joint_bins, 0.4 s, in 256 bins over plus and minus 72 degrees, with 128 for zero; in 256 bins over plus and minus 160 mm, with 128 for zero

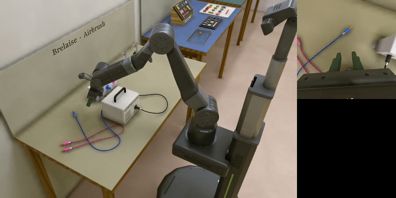R joints -24 38 81 0 36 -1, 642 190 106, 38 16 -91, 43 -90 2, 28. Torso joints 432. Base. Camera -162 957 998, 38 -67 -63, -87 -50 1

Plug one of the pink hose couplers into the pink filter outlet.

114 133 119 131 130 122 66 128 128 128 128
